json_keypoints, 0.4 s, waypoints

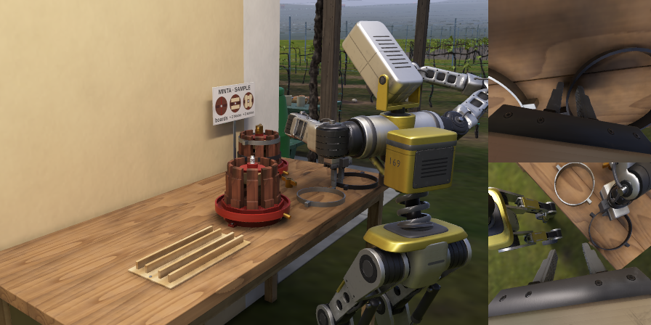R 299 -195 272, 1 32 -95, 100 0 1, 48. L 467 -84 13, 0 -1 -100, 18 -98 1, 24. Base. Camera -1099 970 598, 89 -37 -26, -38 -92 -1
{"right": {"points": [298.6, -233.0, 385.7, 265.2, -195.1, 271.6, 333.5, -195.1, 272.0]}, "left": {"points": [467.1, -82.5, 133.3, 471.1, -105.5, 13.5, 463.3, -61.8, 13.0]}, "base": [0.0, 0.0, 0.000]}

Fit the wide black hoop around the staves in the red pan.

{"right": {"points": [309.5, -233.1, 380.6, 272.5, -200.4, 266.0, 340.4, -193.1, 266.6]}, "left": {"points": [468.3, -81.3, 167.3, 472.0, -104.6, 47.6, 459.0, -62.1, 47.2]}}
